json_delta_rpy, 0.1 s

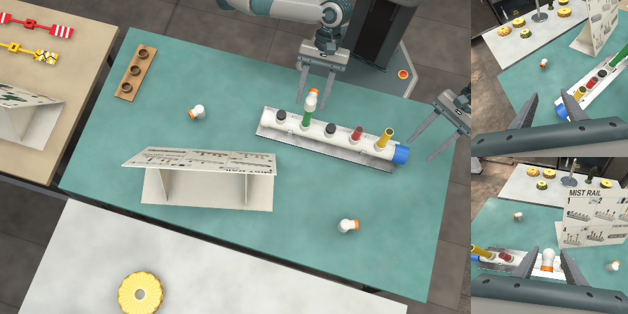R 643 -13 246, 58 13 -80, 23 -97 0, 56. L 604 316 211, 58 -20 -79, -33 -94 0, 59. Base. Camera 1235 141 1476, -26 -20 -94, -51 86 -4

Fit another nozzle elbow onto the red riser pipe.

{"right": {"position": {"x": 3.8, "y": -10.9, "z": 12.4}, "rotation": {"roll": -2.1, "pitch": 0.6, "yaw": 2.7}}}
